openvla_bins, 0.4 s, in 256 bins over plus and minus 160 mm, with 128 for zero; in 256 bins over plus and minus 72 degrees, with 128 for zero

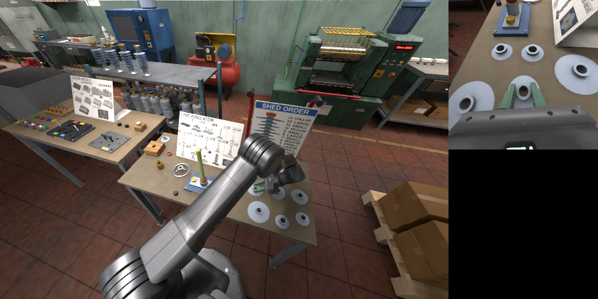R 177 213 832, -70 43 58, 15 -70 70, 31. Base. Head -62 45. Camera 763, 0 -71 -71

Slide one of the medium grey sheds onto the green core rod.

128 120 121 128 128 128 67 128 128 128 128 128
